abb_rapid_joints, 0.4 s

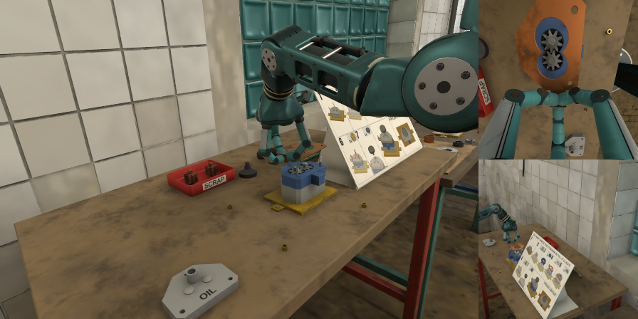R joints 0 18 88 -21 -69 -159, 549 -55 119, 1 -11 -99, -92 39 -5, 0, tips 0 -6 135, 6 3 136, -10 6 137. Torso joints 842. Base. Camera 100 351 346, 79 -51 -34, -56 -82 -8
MoveAbsJ [0.5,18.4,88.4,-20.5,-68.7,-158.5], vmax, fine, tool0;
g_MoveTo 0.0;
Set_thumb [0.0,-6.3,135.2];
Set_index [5.8,3.4,135.9];
Set_middle [-10.0,5.8,136.9];
Set_torso [841.8];
Set_base [0.0,0.0,0.0];

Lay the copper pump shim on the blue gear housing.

MoveAbsJ [0.5,18.5,86.3,-21.0,-66.5,-157.7], vmax, fine, tool0;
g_MoveTo 10.5;
Set_thumb [0.0,7.4,122.5];
Set_index [-15.1,-9.0,112.6];
Set_middle [13.6,-7.6,113.0];
Set_base [0.1,0.0,0.0];
